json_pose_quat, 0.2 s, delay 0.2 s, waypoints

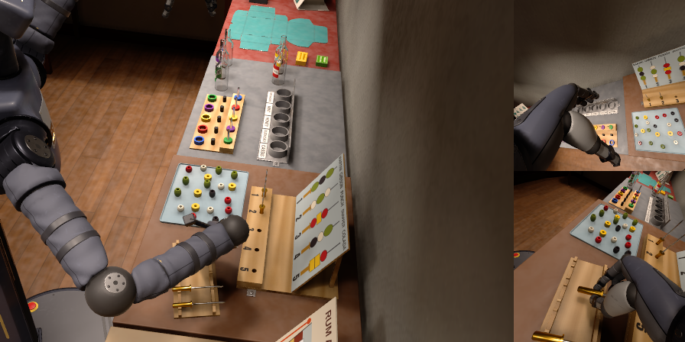R 451 -269 929, -31 5 -95, 35 93 -7, 1, tips 15 34 124, 16 56 126, 6 44 67, -10 41 59, -21 39 53. L 490 54 1453, 0 0 -100, -100 0 0, 96, tips 15 12 123, 21 -106 124, 4 -106 125, -13 -107 122, -28 -104 102. Base. Camera 195 -1145 1977, 31 71 -64, 94 -33 9
{"right": {"position": [0.451, -0.269, 0.929], "rotation": [0.161, -0.182, -0.970, 0.005], "gripper": 0.001, "thumb": [0.015, 0.034, 0.124], "index": [0.016, 0.056, 0.126], "middle": [0.006, 0.044, 0.067], "ring": [-0.010, 0.041, 0.059], "little": [-0.021, 0.039, 0.053]}, "left": {"position": [0.490, 0.054, 1.453], "rotation": [0.000, 0.707, -0.707, 0.000], "gripper": 0.096, "thumb": [0.015, 0.012, 0.123], "index": [0.021, -0.106, 0.124], "middle": [0.004, -0.106, 0.125], "ring": [-0.013, -0.107, 0.122], "little": [-0.028, -0.104, 0.102]}, "base": [0.000, 0.000, 0.000]}

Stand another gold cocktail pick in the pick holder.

{"right": {"position": [0.494, -0.252, 0.936], "rotation": [0.088, -0.221, -0.971, 0.019], "gripper": 0.000, "thumb": [0.016, 0.046, 0.121], "index": [0.018, 0.045, 0.122], "middle": [0.006, 0.044, 0.064], "ring": [-0.010, 0.041, 0.057], "little": [-0.021, 0.040, 0.052]}, "left": {"position": [0.491, 0.055, 1.453]}}
